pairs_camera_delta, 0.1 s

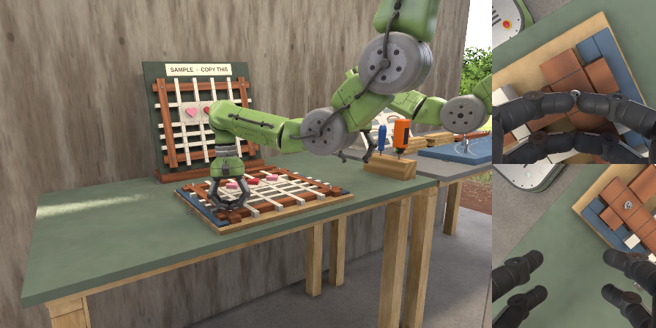R 360 -20 1063, 2 97 24, -97 -4 26, 52, tips 19 -34 146, 18 34 146, -18 34 147, -18 -34 147. L -43 125 894, 7 99 14, -100 6 2, 1, tips 19 9 130, 18 -8 130, -18 -7 129, -18 7 129. Base. Camera 1210, -3 -97 -24

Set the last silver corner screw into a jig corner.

R: position x=+0 y=+0 z=+0 rotation rx=+0.0 ry=+0.0 rz=+0.1 grip=-1 thumb thumb_x=+0 thumb_y=+0 thumb_z=+0 index index_x=+0 index_y=+0 index_z=+0 middle middle_x=+0 middle_y=+0 middle_z=+0 ring ring_x=+0 ring_y=+0 ring_z=+0 | L: position x=+0 y=+1 z=+0 grip=+12 thumb thumb_x=+0 thumb_y=+7 thumb_z=+1 index index_x=+0 index_y=-7 index_z=+1 middle middle_x=+0 middle_y=-8 middle_z=+1 ring ring_x=+0 ring_y=+7 ring_z=+1 | base forward=+0 left=+0 turn_left=+0.0
